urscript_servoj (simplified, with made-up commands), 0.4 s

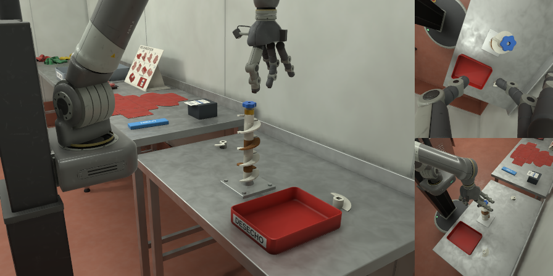R joints 64 30 76 96 -58 93 -34, 562 -73 390, -1 0 -100, 92 39 -1, 59, tips 0 -45 176, 30 125 157, 0 37 178, -30 125 157. Torso joints 742. Camera -141 -956 610, 47 82 -33, 86 -50 -1
servoj([1.1250, 0.5289, 1.3320, 1.6787, -1.0145, 1.6300, -0.5967])
rq_move(157)
set_thumb([0.000, -0.045, 0.176])
set_index([0.030, 0.125, 0.157])
set_middle([0.000, 0.037, 0.178])
set_ring([-0.030, 0.125, 0.157])
set_torso([0.742])

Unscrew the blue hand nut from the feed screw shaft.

servoj([0.9006, 0.5467, 1.2378, 1.6691, -0.9965, 1.5703, -0.1497])
rq_move(179)
set_thumb([0.000, -0.040, 0.175])
set_middle([0.000, 0.038, 0.178])
